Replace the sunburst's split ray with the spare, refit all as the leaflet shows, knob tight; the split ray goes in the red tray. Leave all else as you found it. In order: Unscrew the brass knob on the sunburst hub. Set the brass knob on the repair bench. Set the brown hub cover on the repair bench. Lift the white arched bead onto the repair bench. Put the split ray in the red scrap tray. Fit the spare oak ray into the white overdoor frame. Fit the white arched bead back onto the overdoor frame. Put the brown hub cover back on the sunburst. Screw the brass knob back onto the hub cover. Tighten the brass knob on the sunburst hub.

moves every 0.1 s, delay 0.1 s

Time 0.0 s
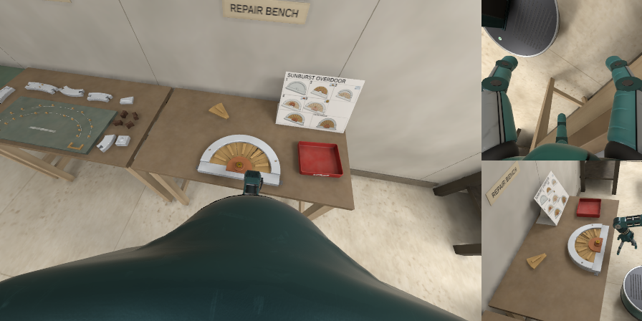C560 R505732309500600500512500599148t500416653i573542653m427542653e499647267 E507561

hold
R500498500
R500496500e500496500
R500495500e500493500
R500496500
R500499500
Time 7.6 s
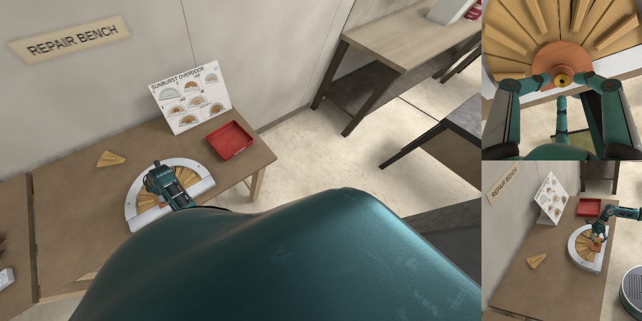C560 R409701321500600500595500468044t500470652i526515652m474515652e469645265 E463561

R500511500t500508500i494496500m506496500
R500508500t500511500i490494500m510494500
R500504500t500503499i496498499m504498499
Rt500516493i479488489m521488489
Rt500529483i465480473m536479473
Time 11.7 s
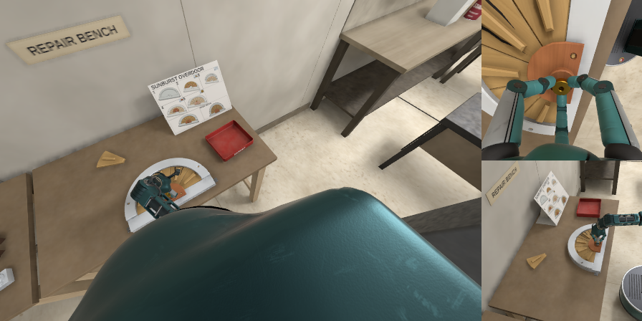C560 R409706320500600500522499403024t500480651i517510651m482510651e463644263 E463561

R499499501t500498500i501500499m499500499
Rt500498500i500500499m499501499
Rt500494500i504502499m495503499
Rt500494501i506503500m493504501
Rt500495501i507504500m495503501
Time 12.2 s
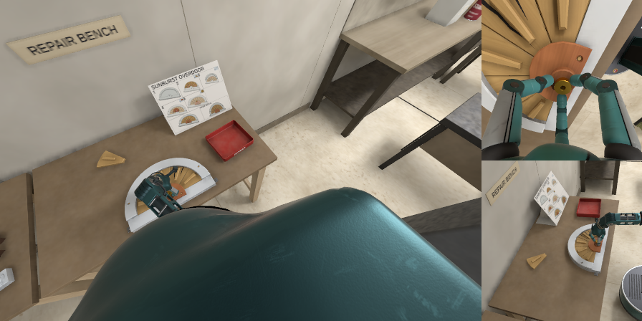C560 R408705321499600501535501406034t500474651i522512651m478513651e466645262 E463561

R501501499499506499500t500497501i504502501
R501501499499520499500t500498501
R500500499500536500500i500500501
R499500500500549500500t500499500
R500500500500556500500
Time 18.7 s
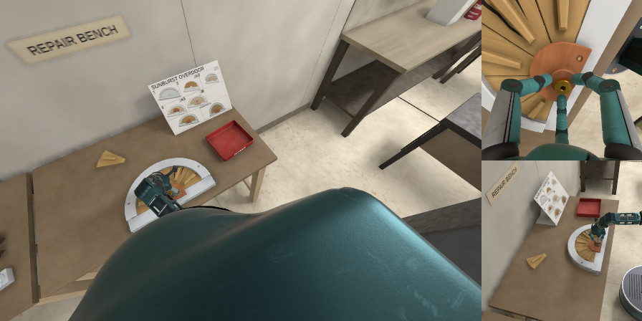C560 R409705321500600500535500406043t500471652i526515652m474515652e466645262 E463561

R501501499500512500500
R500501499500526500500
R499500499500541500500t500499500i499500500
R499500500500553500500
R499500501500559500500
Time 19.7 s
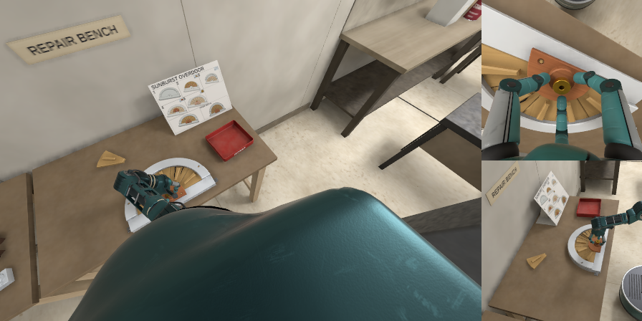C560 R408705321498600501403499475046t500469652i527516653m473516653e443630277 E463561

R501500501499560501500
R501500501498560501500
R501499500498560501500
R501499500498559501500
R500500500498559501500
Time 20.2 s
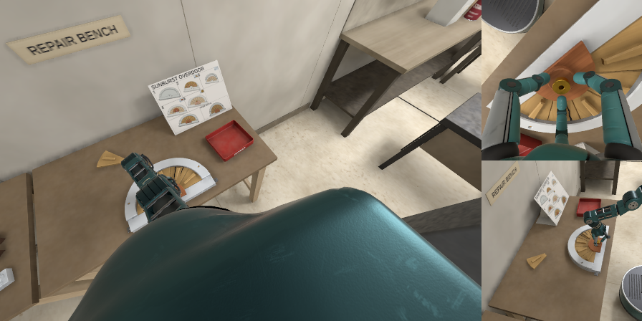C560 R409705320499600502427498568046t500469652i527516653m473516653e439619289 E463561

R500500500499560501500
R500500500499560501500
R500500500499559502500
R500500500499559502500
R501501500499560501500
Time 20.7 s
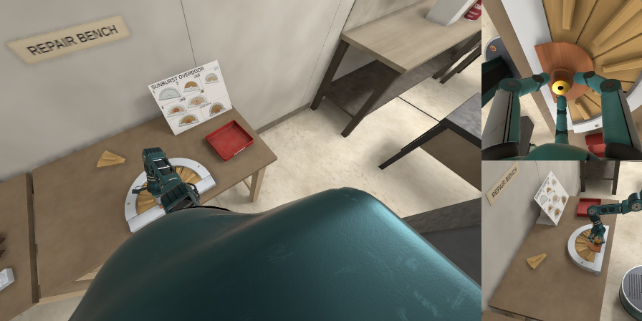C560 R409705321500600501538499593046t500469652i527516653m473516653e455632286 E463561

R500500500500560501500
R500500500500560500500
R500500499500560500500
R500500499501559501500t500502500i498499500m502499500
R499500499501551501500t500507500i493496500m507496500
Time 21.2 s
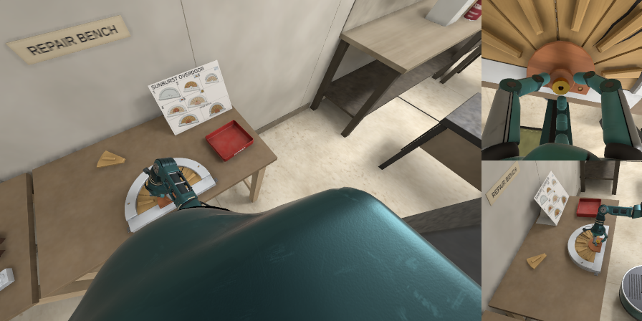C560 R409705320501600499600499508045t500470652i527515653m473516653e466643271 E463561

R499500500501542501500t500512500i489494500m511494500
R499500501501525501500t500508498i489494496m510494496
R500500500501510500500t500501500i498499500m502499500
R500500500t500507497i490494496m510494496
Rt500521490i474485485m526485485
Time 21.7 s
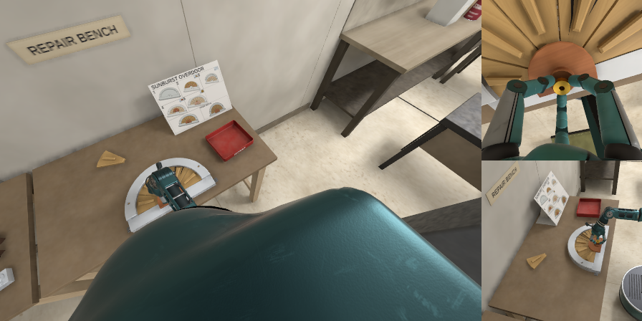C560 R409705320500600500595500468026t500479652i518511653m481511652e469645265 E463561

Rt500533480i460477467m540477467
Rt500535477i459476462m542476462
Rt500532480i461478466m540477466
R501500500t500529482i463479469m537479470
Rt500527484i465480472m536479472
Rt500526484i466480473m535480473
Rt500526485i466481474m534481474
Rt500525485i467481475m534481475
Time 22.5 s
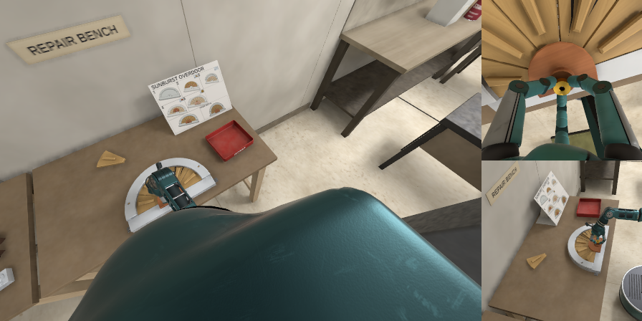C560 R409705321500600500595500468023t500481651i517510652m482510652e469645265 E463561

R501500500500494500500
R501500500500481500500t500525486m533481476
R501500500500466500500i467482476
R501500500500452500500i467482476
R502500500500443500500i468482476
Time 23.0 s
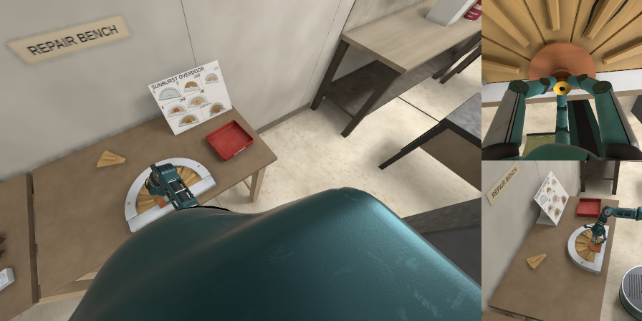C560 R409705321500600500599500513023t500481651i517510652m482510652e467643271 E463561

R502500500500440500500
R501500501500440500500
R501500501500440500500
R501500501500440500500
R501500501501440500500
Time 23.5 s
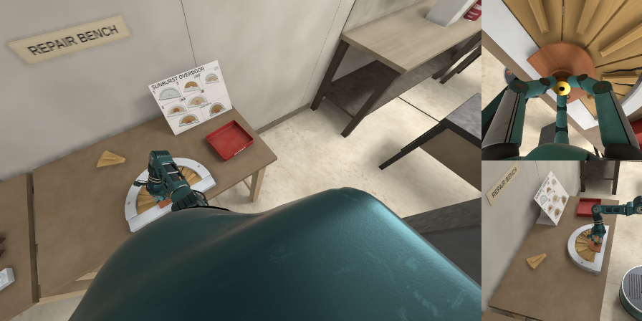C560 R409705321499600502533499594023t500481651i517510652m482510652e455632286 E463561

R501500502501440499500t500524487i468483477m532482477
R501500502501440498500
R500500502501439498500
R500500502501439499500
R500500502501440499500
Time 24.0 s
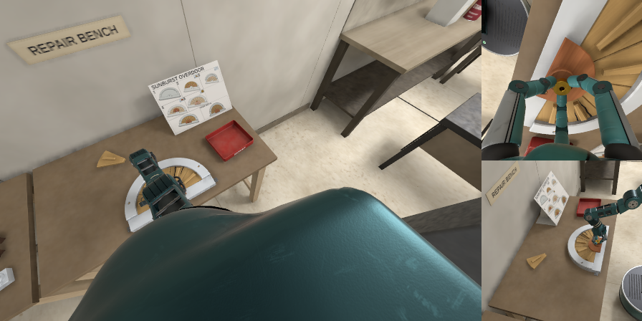C560 R409705321498600501430498572023t500481651i517510652m482510652e440619291 E463561

R500500502501440499500
R500500501502439498500
R499500501502440499500
R499500501501440499500i468483477m532482477
R499500501501439499500i468483477m532482477
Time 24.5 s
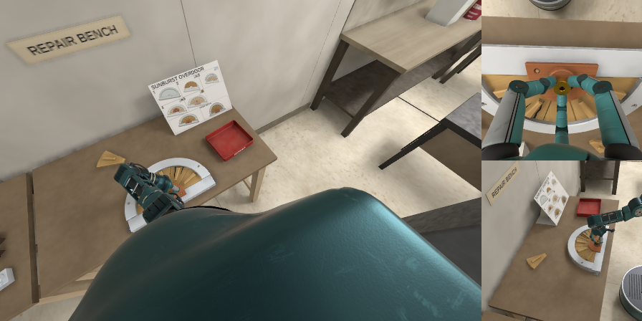C560 R409705320498600500405498470023t500481651i517510652m482510652e444631277 E463561

R499500501501440499500i468483477m532482477
R499500500501440500500i468483477m532483477
R499500500501440500500i468483477m532483477
R500500500501441500500i468483477m532483477
R500500500501444500500t500515493i479489488m521489488
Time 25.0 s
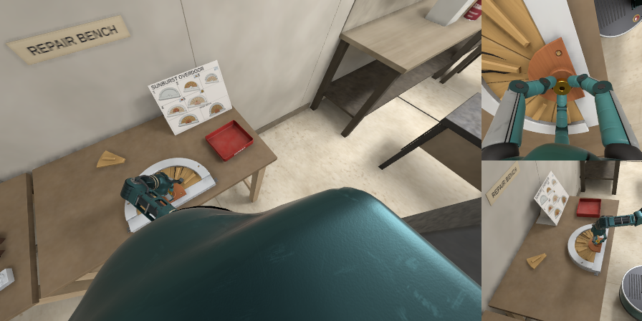C560 R409705320500600499484499401023t500481651i517510652m482510652e459642265 E463561

R500500500501453501500t500503499i496498499m504498499
R500500500501466501500t500499500i501500500m499500500
R500500500500483500500t500499500i501500500
R500501500t500498499i501501499m499501499
Rt500498499i501501499m499501499
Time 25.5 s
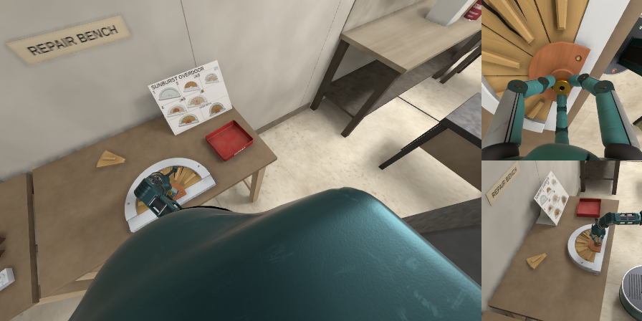C560 R409705321500600500535500406028t500478652i519511653m480512652e465645262 E463561

Rt500492500i507504500m494504500
Ri509505500m493504501
Rt500494501i506503500m495503501
R501500500500501500500m498501500
R500500500500512500500
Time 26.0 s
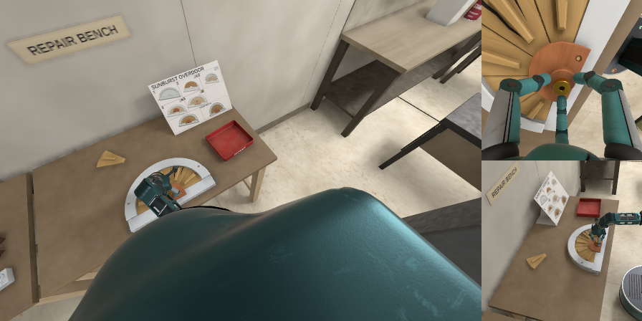C560 R409705321500600500534500406044t500470652i527516652m474515653e466645262 E463561

R500500500500527500500
R499500500500542500500
R499500500500553500500
R499500500500558500500
R500500500500559500500
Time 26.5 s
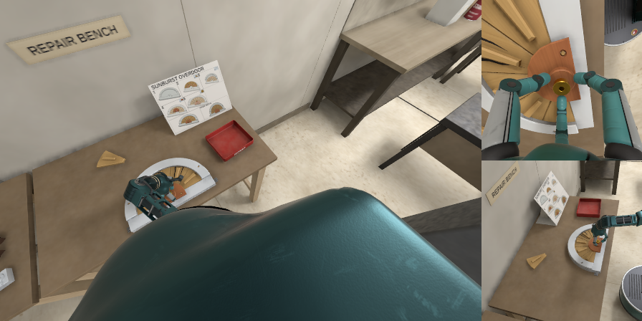C560 R409705320499600500458499409045t500470652i527516652m474515652e456640267 E463561

R500500500500559500500
R499499500500560500500
R500499501500560500500
R500499501499560501500
R501500500499559501500
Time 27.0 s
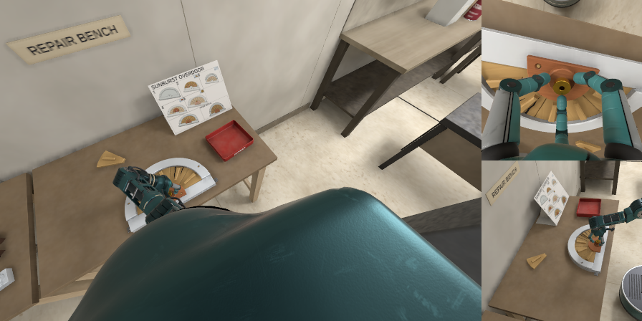C560 R409705321498600502400498497045t500470652i527516652m474515652e442627280 E463561

R501499500498559501500
R501499500498560501500
R500499501498560501500
R500500500499560501500
R500500500499559502500
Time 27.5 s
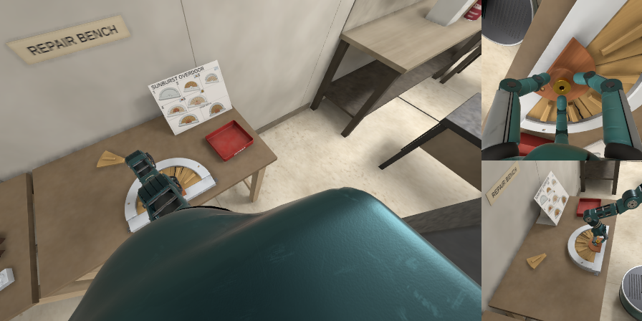C560 R409705321500600502452498588045t500470652i527516652m474515652e442620291 E463561

R500500500499560502500
R500500500499560502500
R500500500499560501500
R500501500499560501500
R500500500499559501500
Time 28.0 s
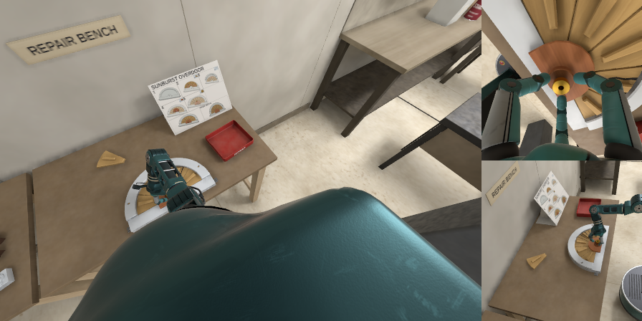C560 R409705321501600501558499582045t500470652i527516652m474515652e458635283 E463561

R501500500500559501500
R500500500500560500500
R500500499500559500500t500501500i499499500m501499500
R499500499501552501500t500507500i494497500m506497500
R499500500502542501500t500512500i490494500m510494500
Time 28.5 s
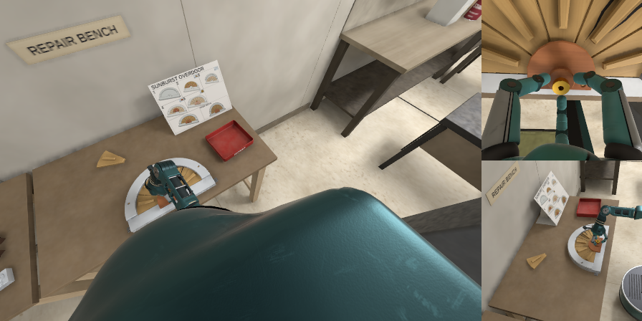C560 R409705320501600498600499498043t500470652i526515652m474515652e466643271 E463561

R499500500502525501500t500508500i493496500m507496500
Rt500508496i489494495m511494495
Rt500521488i474485483m527485482
R501500501500500500500t500532479i462478468m539478467
R500499501500499500500t500529482i465480472m535479471
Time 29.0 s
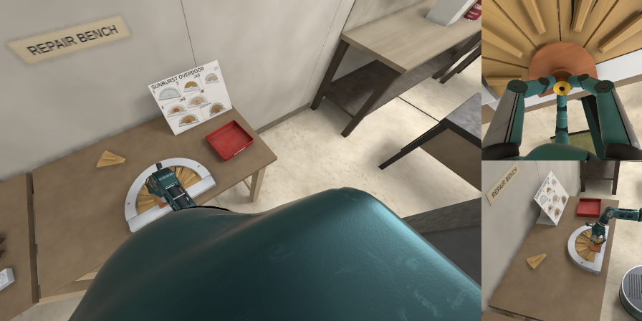C560 R409705320500600500595500468023t500480651i517510651m483510651e469645265 E463561

R500499500500488499500t500526485i469482477m532481476
R501499500500474499500
R501499501500459500500
R501499501500447500500t500530481i465480472m535479471
R501499501500441500500t500533478i462478467m539477466
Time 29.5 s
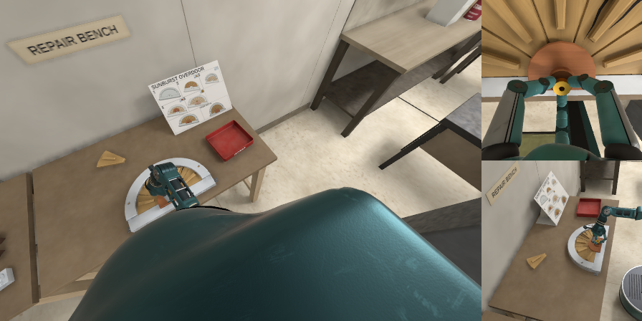C560 R409705320500600500599500513023t500480651i517510651m483510651e467643269 E463561

R501499501500440500500t500536474i459476461m541476460
R501499501500440500500m541476460
R500499501500439500500t500536475m541476461
R500499502500439500500m540476461
R500499502501440500500
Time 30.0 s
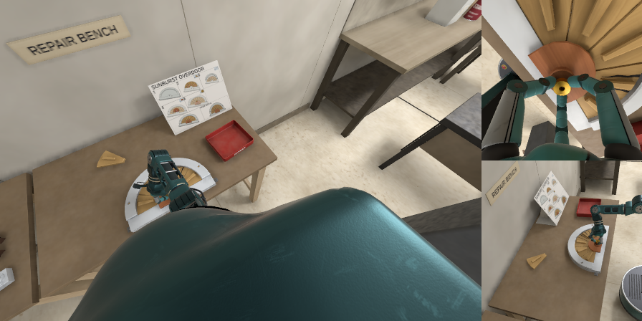C560 R409705321499600501522499598022t500481651i517510651m484509650e453630287 E463561

R500499501501440499500
R500498501501440498500
R500498501501440498500
R500499501501440498500
R500499501502440499500
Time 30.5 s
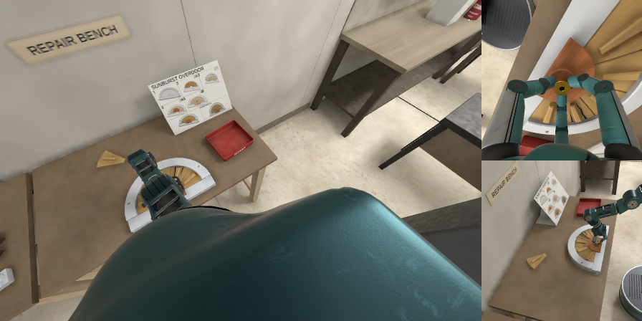C560 R409705320498600501423498564022t500481651i517510651m484509650e440619290 E463560

R499498500502440499500
R499499500502440499500
R500499500501440499500
R500499500501440499500
R500499500502440499500
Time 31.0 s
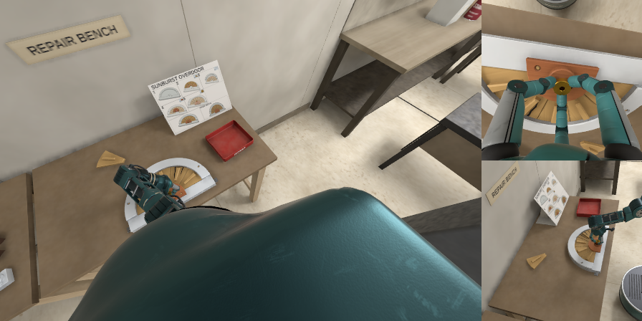C560 R409705320499600499409498460022t500481650i517510651m484509650e445632275 E463561

R500499500501440499500
R500499500501440499500
R501499500500441500500i459475460m540476461
R501499500500441501500t500531480i463477468m536478469
R501499500501449501500t500514493i482489490m517489490
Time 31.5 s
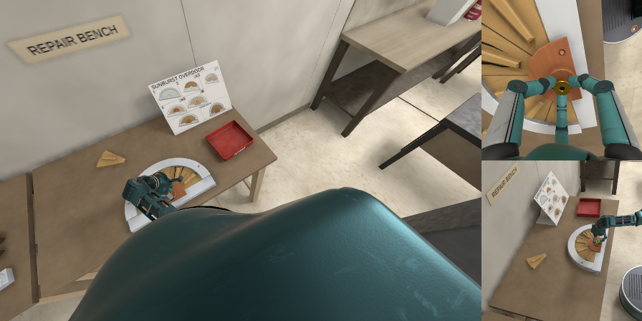C560 R409705320500600499495499400022t500481651i517510651m484509650e461643264 E463561

R501499500501459501500t500499500i500500501m501500500
R501499501500475500500t500499500i501500500m499500500
R501499501500490500500t500499500i501501500
Rt500499499i501501499m500500499
Rt500496500i503502499m498501499
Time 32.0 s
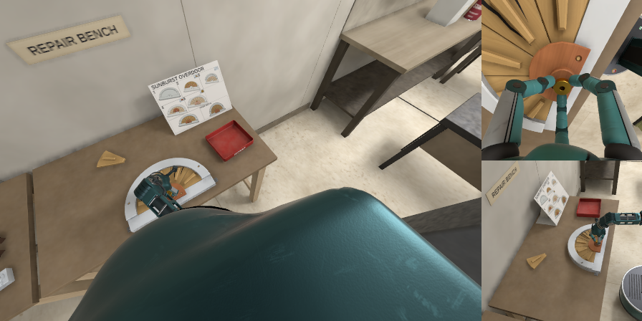C560 R409705321500600500535500406028t500478651i520512652m480511652e466645262 E463561

Rt500493501i506504500m494504500
Rt500493501m493504500
R500501499t500495501i504502501m495503501
R500501499
R500501499t500499501
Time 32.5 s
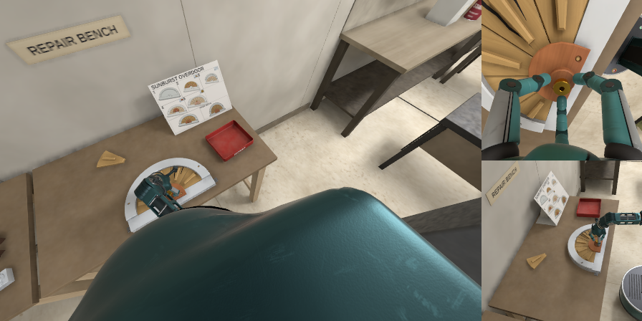C560 R409705321500600500535500406044t500470652i526515652m473515652e466645262 E463561

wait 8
R500499501
hold
hold
hold
R500500500500515500500
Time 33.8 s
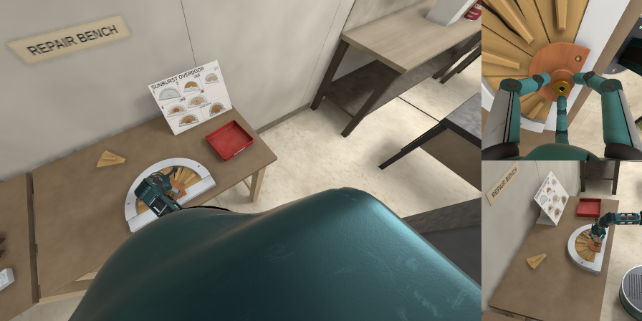C560 R409705321500600500535500406044t500470653i526515652m473515652e466645262 E463561

R500500500500531500500
R499500500500545500500
R499500500500554500500
R499500500500559500500
R499500500500560500500
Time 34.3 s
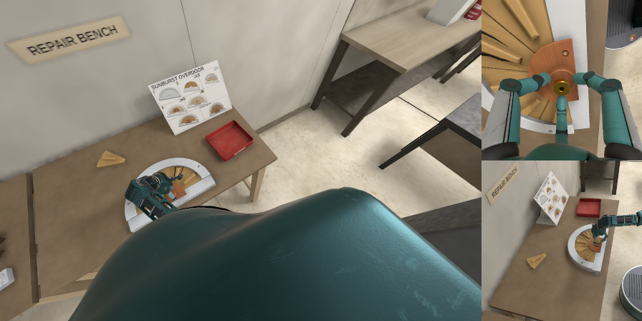C560 R409705321499600500464500407044t500470653i526515652m473515652e455640267 E463561

R499500500500560500500
R500499500500559500500
R500499501499559501500
R500499501499560501500
R501499500499560501500
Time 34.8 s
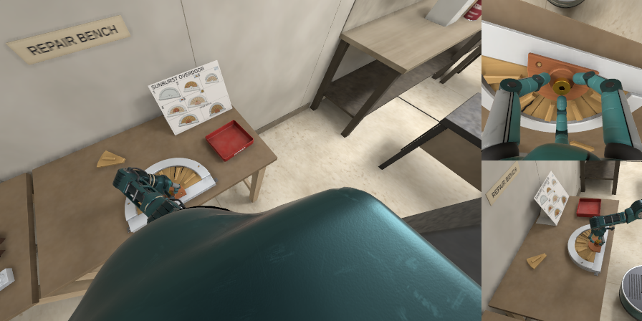C560 R409705321498600502400498491044t500470653i526515652m473515652e441627281 E463561

R501500500498559501500
R501500500498559501500
R500499501498560501500
R500500500498560501500
R500500501499560502500
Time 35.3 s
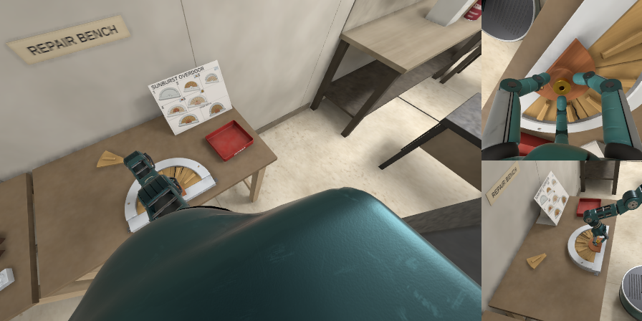C560 R409705321499600502447498585044t500470653i526515652m473515652e443620291 E463561

R500500500499560502500
R500500500499560502500
R500500500499560501500
R500501500499560501500
R500501500500560501500
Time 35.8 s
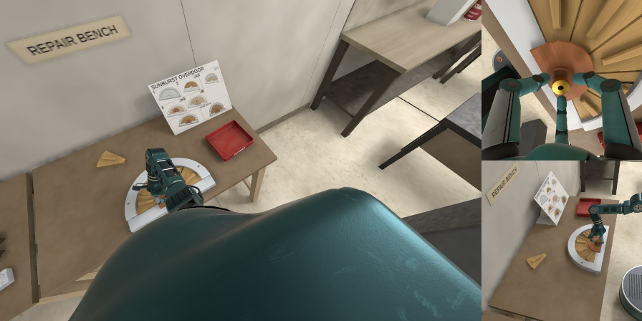C560 R409705321500600501542499591044t500470653i526515652m473515652e455632285 E463561

R500500499500559500500
R500500499500559501500
R500500499501558501500t500503500i499499500m502499500
R500500500501550501500t500509500i494496500m507496500
R499499500501538501500t500511500i491495500m510494500
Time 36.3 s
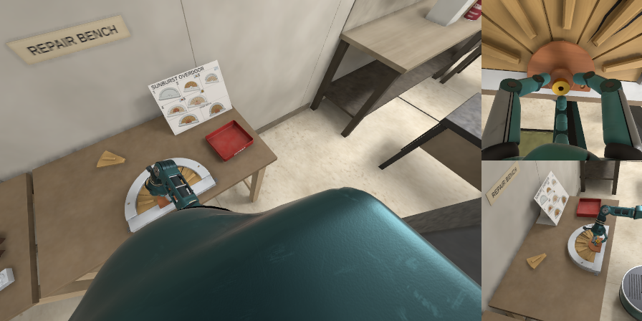C560 R409705321501600499600499494042t500471653i526515652m474515652e468644268 E463561

R499500500501522500500t500505500i491495500m509495500
Ri496498500m504498500
Rt500502499i499500500
Rt500514494i487492493m515491492
R500500501500497500500t500524488i474485483m527484482
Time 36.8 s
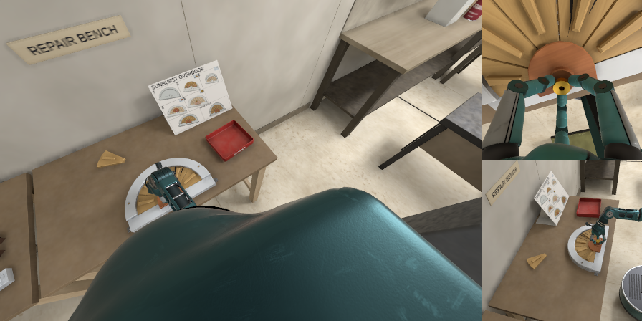C560 R409705321500600500595500468027t500478653i519511653m481511653e469645265 E463561

R500500501500485500500t500528484i469482477m533481476
R501500500500471500500t500526485m532482477
R501500500500456500500t500525486i470483479
R501500501500445500500
R501500501500440500500
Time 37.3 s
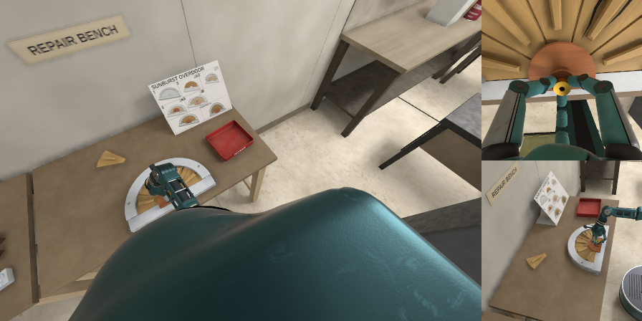C560 R409705321501600500599499517023t500481652i517510651m482510652e465642273 E463561

R501500501500440500500
R501500501500440500500
R501499501500440500500
R501499502501439500500
R501500502501440500500
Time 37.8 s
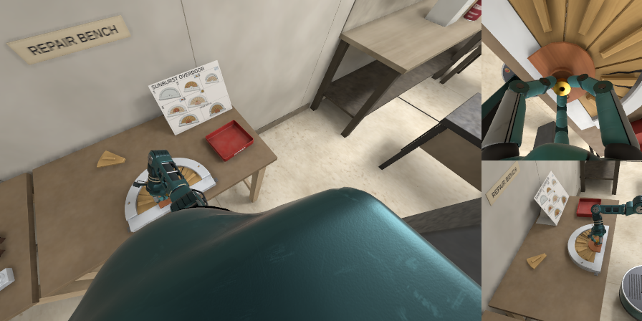C560 R409705321499600502529499596023t500481652i517510651m482510652e453630287 E463561

R500499502501440499500
R500499502501440498500i469483478m532482477
R500499502501440498500
R500499502501440499500
R500499502501439499500
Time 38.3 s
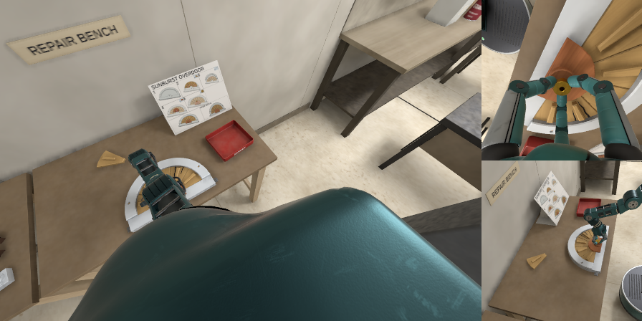C560 R409705320498600501428498569023t500481652i517510651m483510652e440620289 E463561

R499499502502439499500
R499500501502440499500
R499499501502440499500
R499499501501440499500
R499499501501441499500
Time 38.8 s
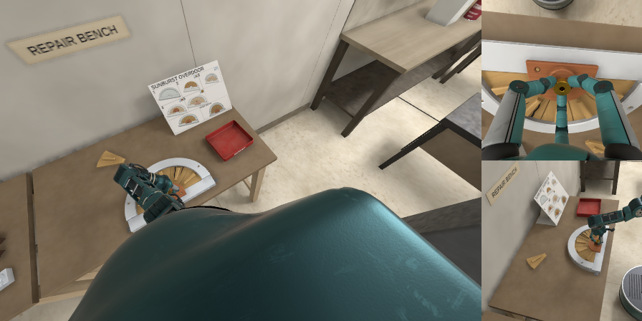C560 R409705320499600500406499465023t500481652i517510651m482510652e446633275 E463561

R499498500501440499500
R500498500501440500500
R500498500500441500500
R501499500500442500500
R501499500501450500500
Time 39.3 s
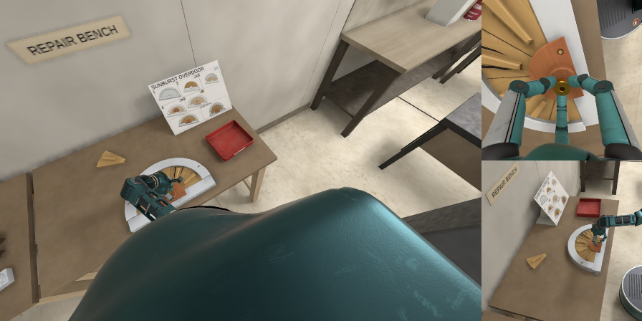C560 R409704321500600499478499403023t500481652i517510651m482510652e458642265 E463561

R501500500501462501500
R501500500500479501500
hold
R500501500500499500500
hold
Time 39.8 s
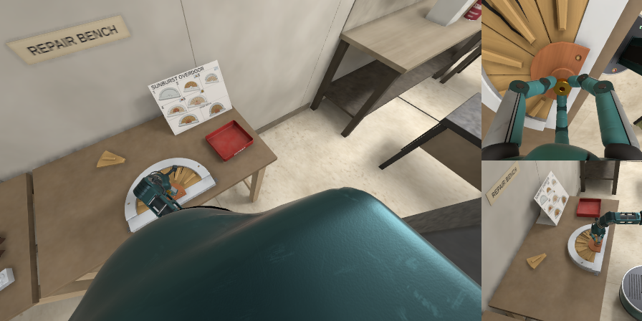C560 R409703321500600500534500406023t500481652i517510651m482510652e466645262 E463561

hold
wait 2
R501500499
R501500499
hold
hold
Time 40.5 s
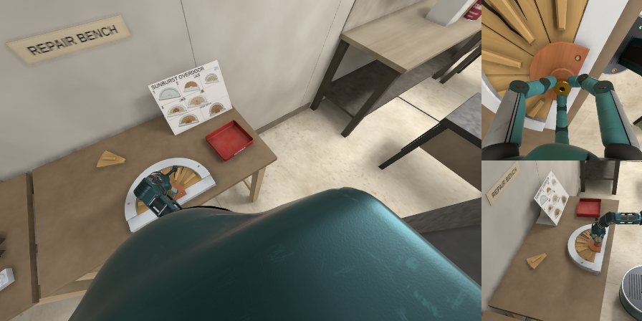C560 R409704321500600500535500406023t500481652i517510651m482510652e466645262 E463561

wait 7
R499497500i469484478m532482476
R499495500i469484478
R500493500i469484478
R501493500i469484478m532482476
R502495501i469484478m532482476
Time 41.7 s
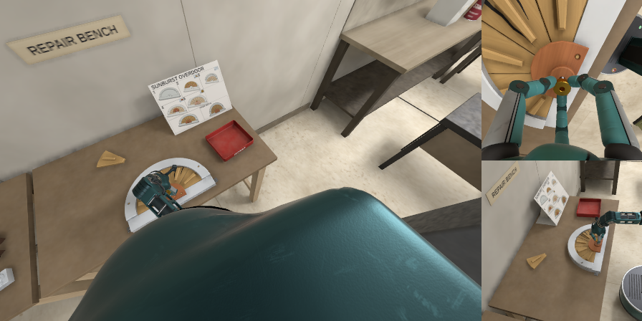C560 R409701321500600500535500406023t500481652i517510651m482510652e466645262 E463561

R505497503499501500500i469484478m532482476
R512499506500503500500i469484478m532482476
R520500509500505500500i469484478m533482476
R528500513500507500500i468484478
R534499517500509500500i468484478
